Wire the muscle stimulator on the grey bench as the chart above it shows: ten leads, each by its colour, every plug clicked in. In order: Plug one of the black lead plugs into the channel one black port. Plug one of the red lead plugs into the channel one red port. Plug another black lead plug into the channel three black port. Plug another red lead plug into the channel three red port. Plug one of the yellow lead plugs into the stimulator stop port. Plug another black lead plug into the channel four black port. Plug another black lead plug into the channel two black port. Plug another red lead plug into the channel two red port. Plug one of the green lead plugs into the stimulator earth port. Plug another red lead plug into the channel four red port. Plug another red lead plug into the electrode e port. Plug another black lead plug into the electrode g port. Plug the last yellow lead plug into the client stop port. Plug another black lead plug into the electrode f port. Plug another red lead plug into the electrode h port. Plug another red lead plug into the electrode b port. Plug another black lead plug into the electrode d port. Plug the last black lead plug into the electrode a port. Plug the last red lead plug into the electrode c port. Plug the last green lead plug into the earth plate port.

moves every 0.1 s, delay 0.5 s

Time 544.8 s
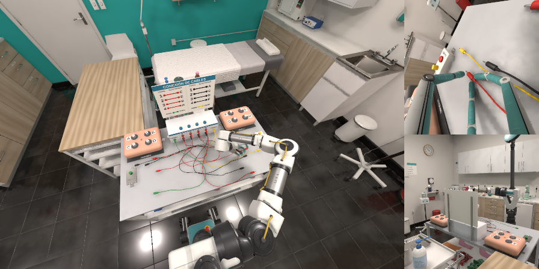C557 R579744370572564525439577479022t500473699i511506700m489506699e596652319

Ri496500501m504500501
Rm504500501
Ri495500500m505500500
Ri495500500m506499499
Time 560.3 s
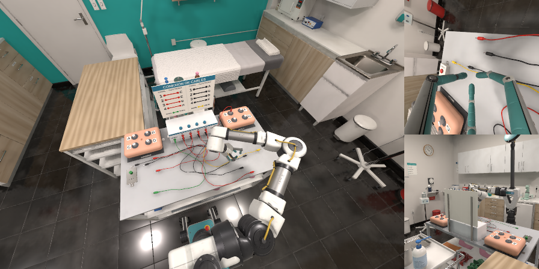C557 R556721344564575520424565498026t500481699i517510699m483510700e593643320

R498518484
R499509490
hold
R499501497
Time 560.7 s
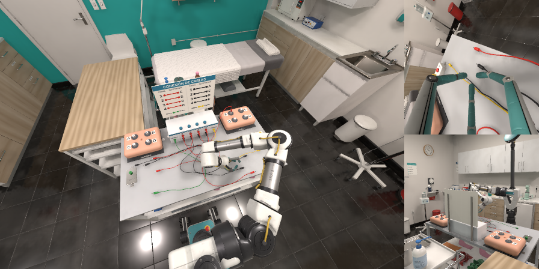C557 R556730332573565523437576483026t500481699i517510699m483510700e580642326

hold
hold
hold
hold
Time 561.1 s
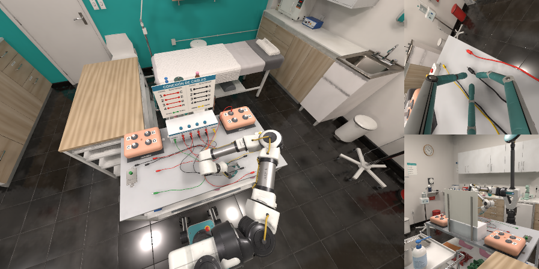C557 R556736327573564523439577481026t500481699i517510699m483510700e578645327

hold
hold
R499499499
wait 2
Rt500495500i496498500m504498500
hold
Rt500495500i496498500m504497500
Rt500497500m503498500
Ri498499500
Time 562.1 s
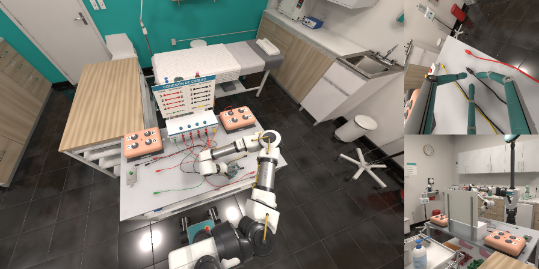C557 R556736327573564523439577481026t500481699i517510699m483510700e577645327

hold
hold
hold
hold
R504501500
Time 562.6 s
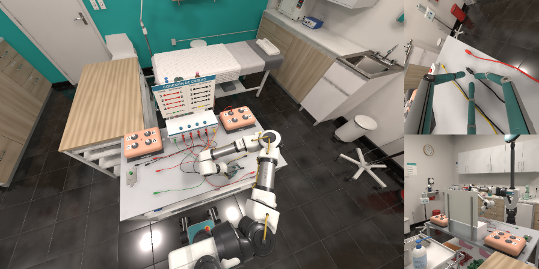C557 R556736327573564523439577481022t500474699i511507699m489506700e577645327

R509503502500499500500
R517506504
R522508506500498500500
R522510506
R518511505
R512510503500499500500
R507510501
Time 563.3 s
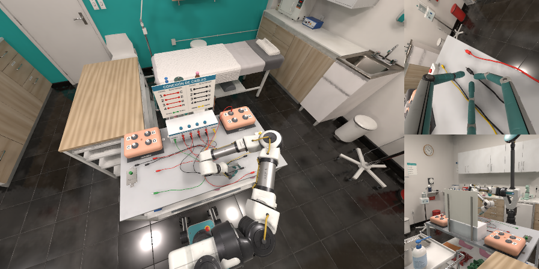C557 R557737327573564523439577481022t500474699i511507699m489506700e580645326

R503508500
R500506499
hold
hold
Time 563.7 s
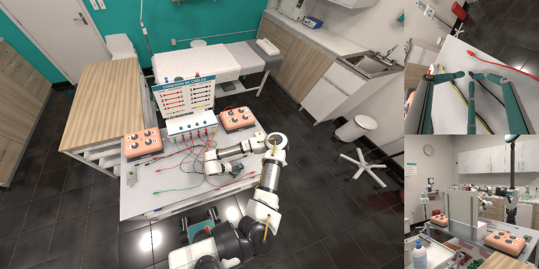C557 R564741330573564524439577480022t500474699i511507699m489506700e586647324

hold
Ri497498501m503499501
hold
Rm504499501
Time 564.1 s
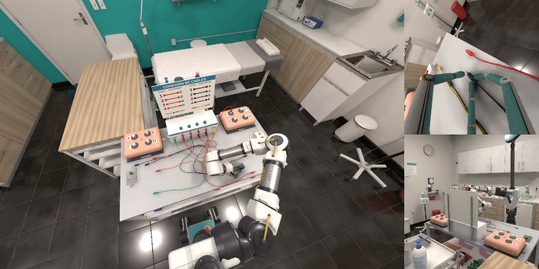C557 R565744330573564524439577479022t500474699i511507699m489506700e586648324

Ri495498499m505499500
R500499499i494498499m506499499
Ri493498498m508498497
Ri492498497
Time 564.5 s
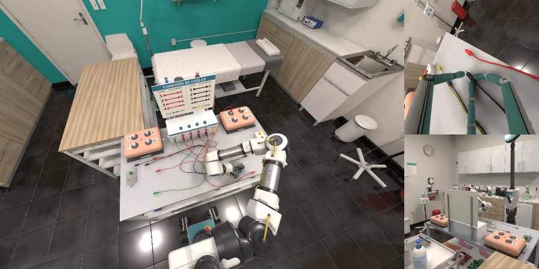C557 R565744330573564524439577479019t500474699i509505700m491505700e586648324

hold
Ri491499497m508499497
Ri491500497m509500497
hold
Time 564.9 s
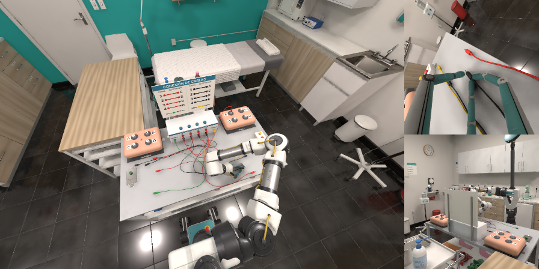C557 R565744330573564524439577479017t500474699i508504701m492504701e586648324

hold
R499497499
R499494500
R500486503e508490495
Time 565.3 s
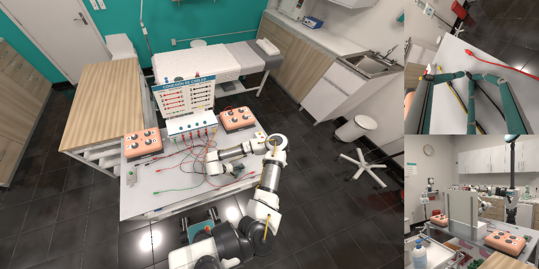C557 R565744330573564524439577479017t500474699i508504700m492504700e586648324

R502477509501501502500e513482490
R504467517502504506500
R505463522503506510500
R505466522504507511500
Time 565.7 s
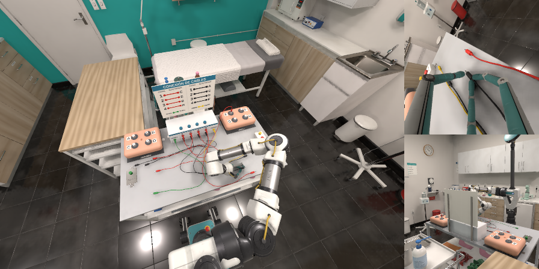C557 R565743330573564524439577479017t500474699i508504700m492504700e586648324

R504473517504506510500
R502483510503504506500
hold
hold
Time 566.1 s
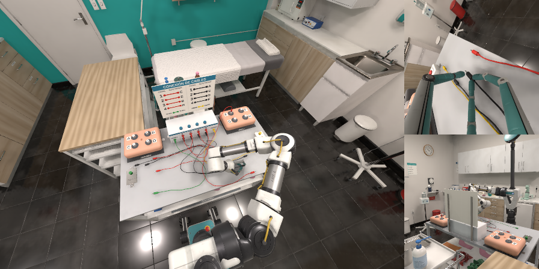C557 R567735335570568523434573483017t500474699i508504700m492504700e593641319

hold
hold
R500495503501501502500
R501491507501503505500
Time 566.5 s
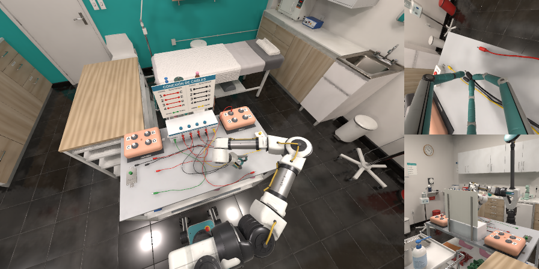C557 R567729339565573521427568489017t500474699i508504700m492504700e600639313

R503484514503506510500
R504478521504508514500
R505472528506510517500
R506470532506511519500e530500471
R506469534507512520500e527503473
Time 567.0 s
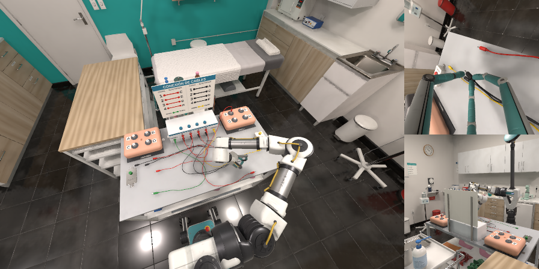C557 R567728340564574521426567490017t500474699i508504700m492504700e602638312

R506470535507512520500e523503476
R506472536507512520500e519506480
R506473538507512520500
R505475538507512520500
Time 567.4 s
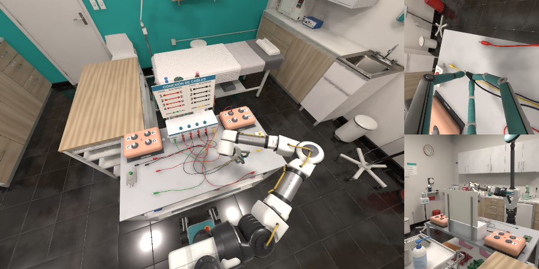C557 R568722347554582519416555500017t500474699i508504700m492505700e611638304

R505476538507513521500
R505477539507513521500
R505479540507512521500
R505481540507512520500
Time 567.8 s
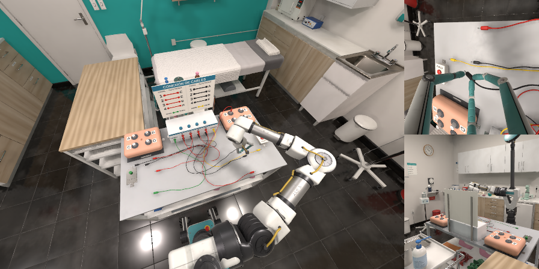C557 R568714360536591519407534515017t500474699i508504700m492505700e617640298

R504482540507512520500
R504484540507513520500
R504485541507513521500
R504489541507513521500
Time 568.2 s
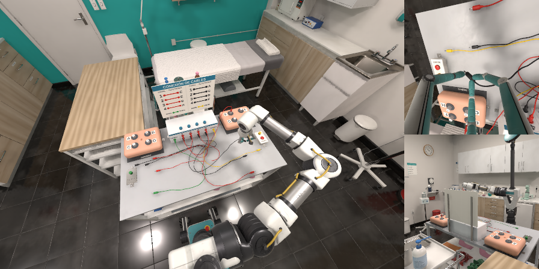C557 R568707373517596521405510531017t500474699i508504700m492505700e620642295

R503490542508512521500
R502494542508512520500e499506502
R501496542508513520500
R500499542507513520500
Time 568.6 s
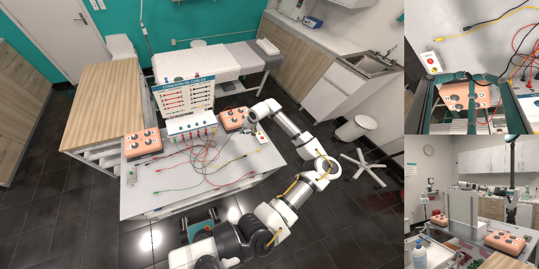C557 R569702387498596527411486543017t500474699i508504700m492505700e621644295

R500503542507513520500
R499509542507512519500
R498514541507510517500
R496518538506508513500
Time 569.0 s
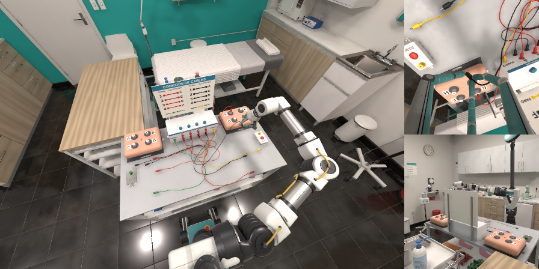C557 R568699402480591535424463553017t500474699i508504700m492505700e620646296

R495519533504506510500
R495517524
R496512516
R497506508
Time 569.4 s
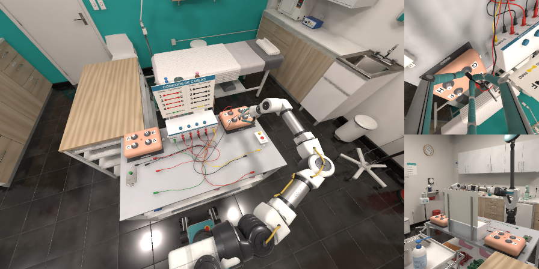C557 R567701416466583545442444560017t500474699i508504700m492505700e618650299

hold
hold
hold
hold
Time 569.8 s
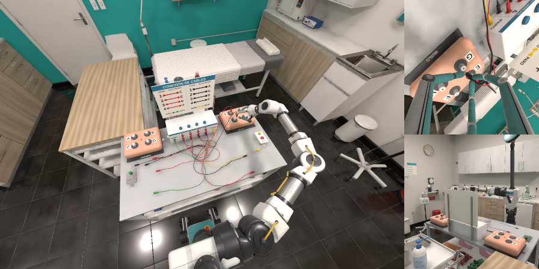C557 R565707427461577550452436561017t500474699i508504700m492505700e614653303

R500499497500500502500
R500500496499500503500
R501502495499500504500
R500503496498500504500
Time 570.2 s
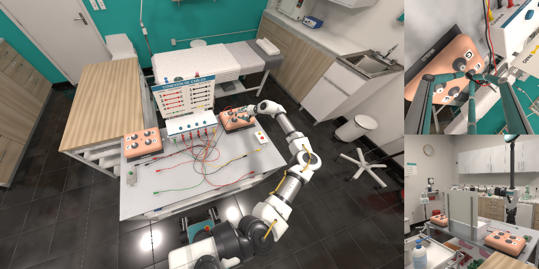C557 R565708429460577551453436561017t500474699i508504700m492505700e613654304

R500504497
R499504498499500502500
R499504499
R498504500
R498503502
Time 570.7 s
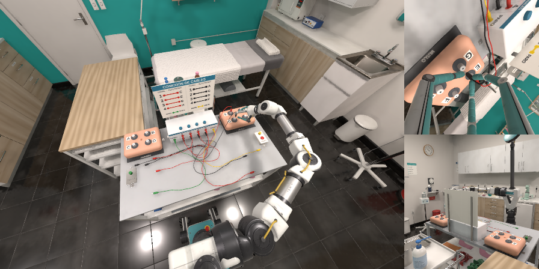C557 R565709428458576550455435561017t500474699i508504700m492505700e614655304

R498502502
R498502501
R499503499
R499503498
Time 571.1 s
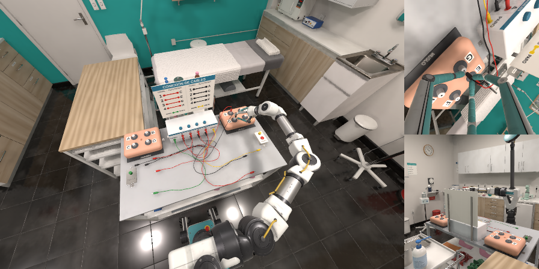C557 R565711428456576549456435562017t500474699i508504700m492505700e614656304

R499503497
R499503497
hold
hold
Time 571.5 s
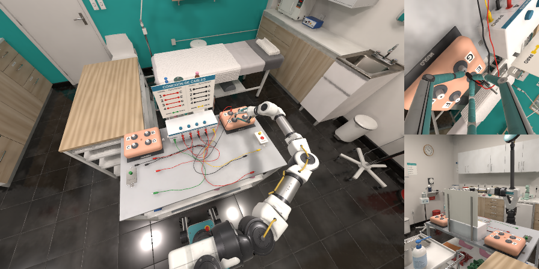C557 R565712429456576549456435562017t500474699i508504700m492505700e613656305

hold
R500502498
R500504498
R500506498
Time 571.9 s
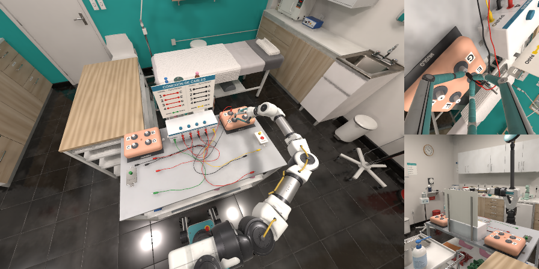C557 R565713429456575549457434562018t500474699i508505700m493507701e613657305

R501507497
R501509497
R501509496
R501511496
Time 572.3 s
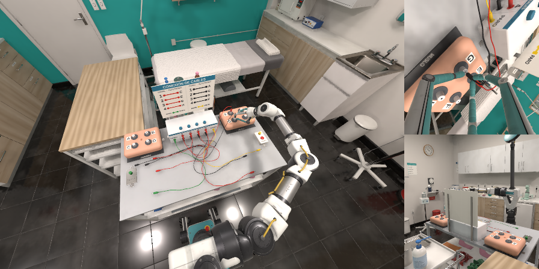C557 R565713429456575549457434562019t500474699i508506700m493507701e614657305

R502512496m505496498
R502513496i491494497
R502513496m505493498
R501512496i493491497m506492498
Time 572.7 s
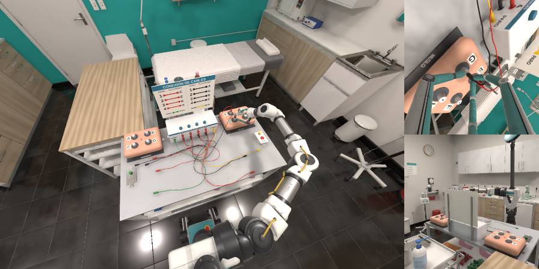C557 R565715429456575549457434562020t500474699i508508700m493509701e614658305

Ri497494498
Rm505494498
hold
hold
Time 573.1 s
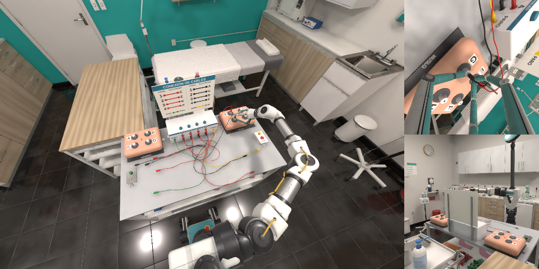C557 R566716429456574550457433561024t500474699i507511700m491512701e615659305

hold
R500507498
hold
Ri498497499m502496499
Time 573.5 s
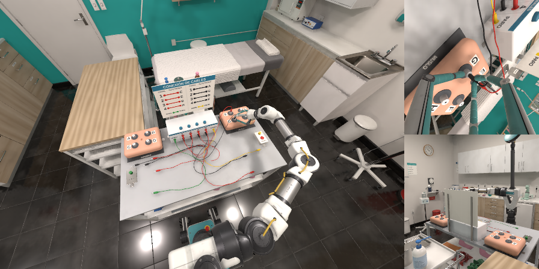C557 R566717429456574550457434561024t500474699i508511700m492513700e615659304

R500505498i499500500m500500501
R499502499i500499500m499500500
R498498500t500502500i500498500
R497493501t500503500
R498489500t500504500m500498500
R500484496t500504500
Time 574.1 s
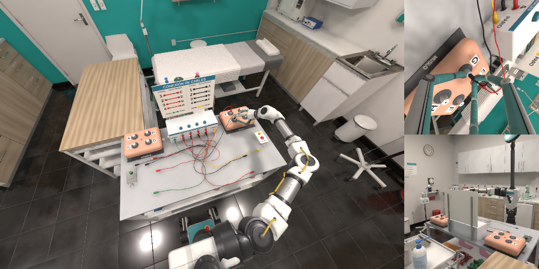C557 R566717429456575550457434561027t500474699i509513700m492515700e615659304

R504480491500499498500t500504500i498500500
R509477484499497495500
R512476478497495491500i505501500m495499500
R514476475496492486500i508500500m492499500
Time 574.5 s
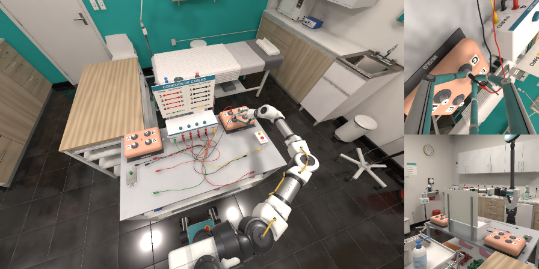C557 R566716428456575549457435562023t500477699i510511700m491513700e614658304

R514478472495490482500m492498499e500480498
R514481471494488480500i504499500
R514484470493487479500m498499500
R512487470493487478500m500499500
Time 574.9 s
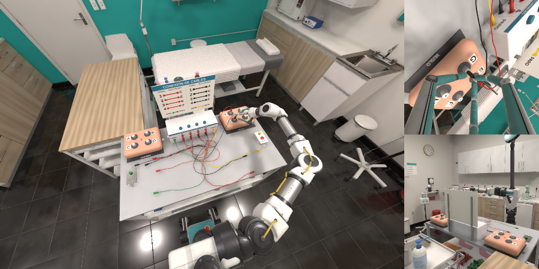C557 R568710424458578547452437561020t500480699i509511700m491513700e616655301

R511489470493487478500m500499500
R511492469493487478500
R510494468493487478500
R509497468493487478500
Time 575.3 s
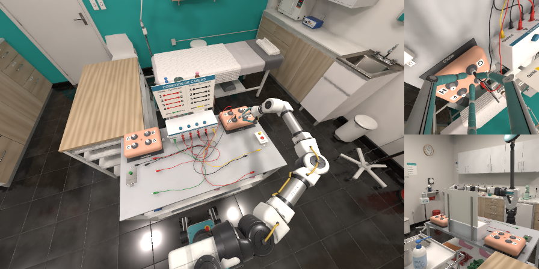C557 R574705415470588538433452557027t500481699i517510700m483511699e617649300

R508500468493487478500
R508502468493488478500
R508505468493488478500
R507508468493487478500e500492497
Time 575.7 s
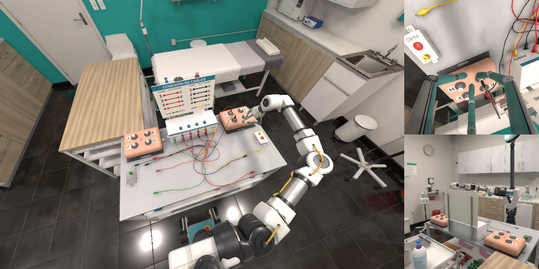C557 R579703405488595528416475549027t500481699i517510700m483510700e616644299

R506511468493487478500
R505513469493487479500
R505516470493487479500
R505519471494487479500
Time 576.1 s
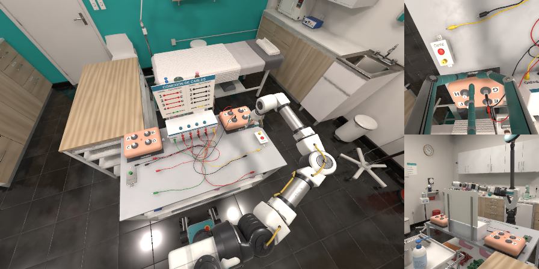C557 R584704394508597521407500537027t500481699i517510700m483510700e617642298

R504521472494487478500
R503523473494487478500
R503525475493488478500
R502527477493488479500
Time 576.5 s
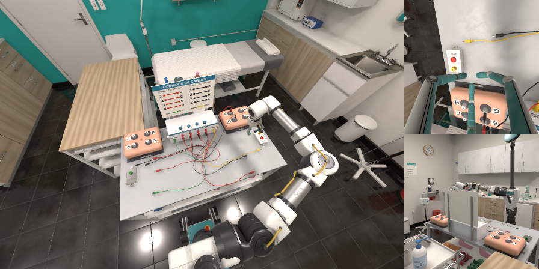C557 R587708384529594517406525521027t500481699i517510700m483510700e617640298

R501529478493487479500
R501530479494487479500e486500515
R501532480494488480500
R501532482495490483500
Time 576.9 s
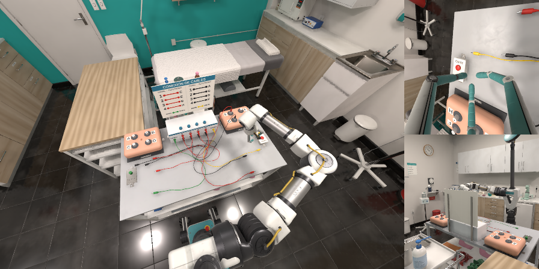C557 R590716376549586517413549506027t500481699i517510700m483510700e616640299

R502533483496492487500
R502530486497494491500
R502524489499497494500e498519506
R501515493
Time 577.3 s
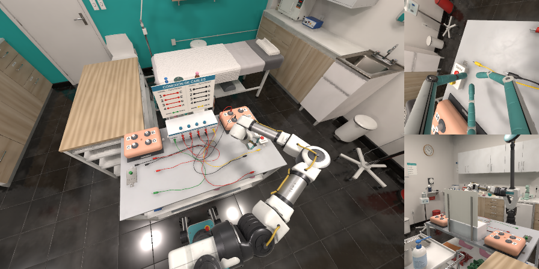C557 R592725369565573519427568490027t500481699i517510700m483510700e611640304

R500507495
R500502497500500500500
hold
R499499499
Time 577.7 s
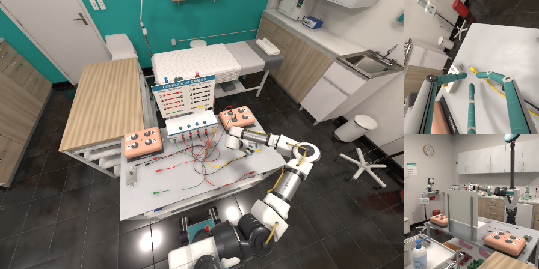C557 R594735365573565522438576482027t500481699i517510700m483510700e608644309

hold
Rt500495500i496497500m504498500
hold
Rt500495500i496497500m504498500
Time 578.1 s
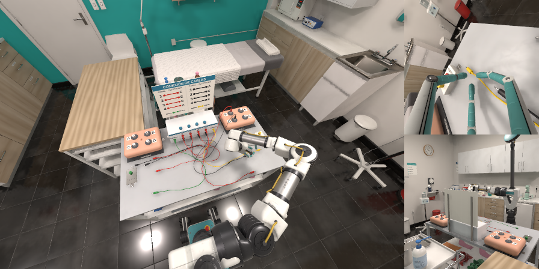C557 R594737364573564522438576482027t500481699i517510700m483510700e608646309

Rt500497500i497499500m503498500
hold
hold
hold
hold
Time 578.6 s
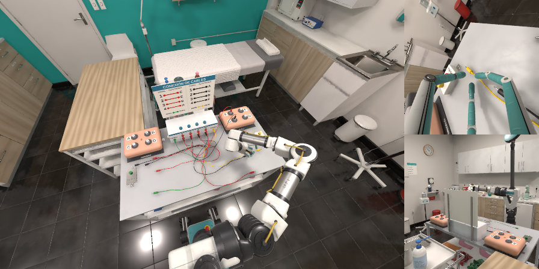C557 R594737364573564522438576482024t500475699i513507700m487508699e608646309

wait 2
R504500500
R509502501500499500500
R517506504
R522508505500498500500e514512488
R522509506e516516487
R520510504
R513510503
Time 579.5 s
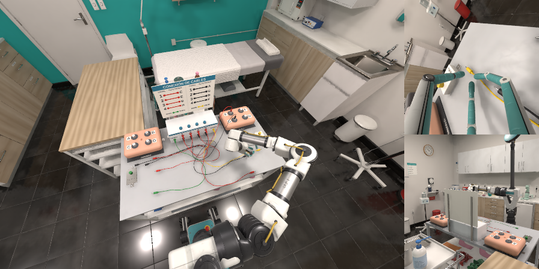C557 R594737365573564522438576482022t500474699i511507700m489506699e609646308

R507509501
R502507500
R501505499
R500503499
